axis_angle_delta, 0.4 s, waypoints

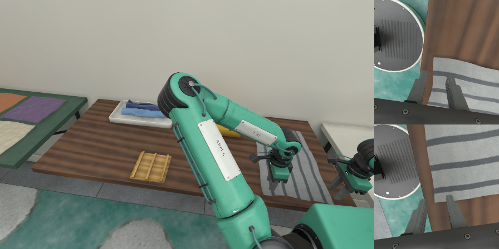R 363 -122 75, 0 8 -100, 100 -7 -1, 32. L 378 110 77, -1 -8 -100, 100 -6 0, 32. Base. Camera -92 416 698, 78 4 -62, 8 -100 4

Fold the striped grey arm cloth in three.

right position: 0.1 0.1 0.0; rotation: -0.98 0.19 -0.02 0.1
left position: 0.1 0.1 0.0; rotation: -0.99 0.11 0.08 0.1
base: 0.0 -0.5 0.0
